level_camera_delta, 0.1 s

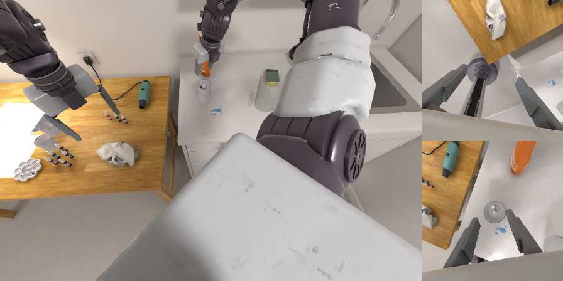R -31 446 599, -20 94 28, 78 -2 63, 54. L -308 365 271, 0 100 0, 66 0 75, 104. Camera 626, 0 86 51, 100 0 0

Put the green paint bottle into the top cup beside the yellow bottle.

R512477485499500500506 L501500500500500500500
